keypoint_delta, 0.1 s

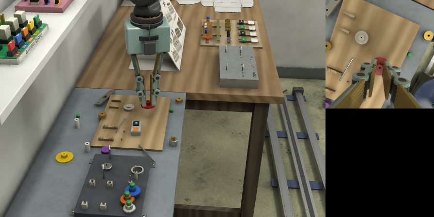R -47 679 1151, -1 100 1, 99 1 16, 14. Base. Camera 759, 0 53 85, 100 0 0

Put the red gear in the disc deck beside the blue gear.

R493488443515500501487500497 B500500500
